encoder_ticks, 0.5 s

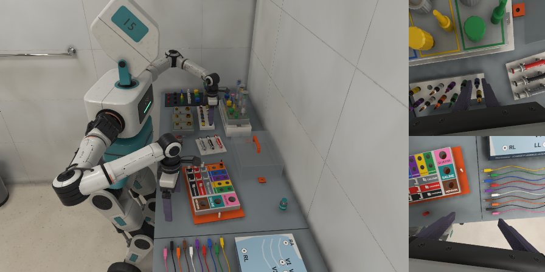R joints 130 84 -116 122 -79 99 -142, 339 -379 168, 0 0 -100, 0 -100 0, 128. L joints 91 77 -98 113 -93 83 -131, 390 380 49, 0 0 -100, 22 -98 0, 29. Torso joints 342. Base. Camera 534 -1110 994, -10 81 -58, 99 13 2
3530,2999,725,3437,1148,3178,436,128,3078,2922,934,3333,992,2997,559,29,342,0,0,2048

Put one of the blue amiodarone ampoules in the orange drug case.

3530,2999,725,3436,1149,3179,436,128,3079,2922,922,3333,987,2986,565,12,342,0,0,2048
